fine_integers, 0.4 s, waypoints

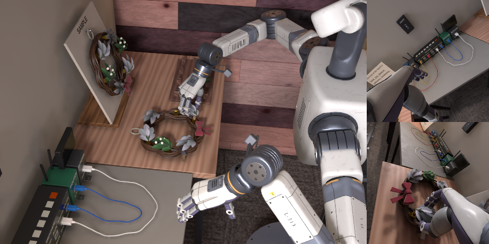R 480 -225 76, 2 0 -100, 59 81 1, 37, tips 16 21 124, 23 73 125, 6 74 124, -10 43 56, -22 41 51. L 381 402 283, 0 0 -100, -100 0 0, 96, tips 15 12 123, 21 -106 124, 4 -106 125, -13 -107 122, -28 -104 102. Base. Camera 371 1054 1141, 8 -75 -66, -99 -12 1
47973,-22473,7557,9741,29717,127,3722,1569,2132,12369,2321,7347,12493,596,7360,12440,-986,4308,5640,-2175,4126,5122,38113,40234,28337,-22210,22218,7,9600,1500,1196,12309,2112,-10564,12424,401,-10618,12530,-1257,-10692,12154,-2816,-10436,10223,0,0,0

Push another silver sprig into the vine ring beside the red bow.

47682,-22370,6481,9939,29618,203,2222,1861,5764,10990,2150,5311,11905,534,5440,11753,-993,4345,5609,-2150,4127,5087,38090,40248,28428,-22208,22216,10,9600,1500,1195,12310,2112,-10563,12425,401,-10617,12531,-1257,-10692,12153,-2816,-10435,10223,-1,-5,-7
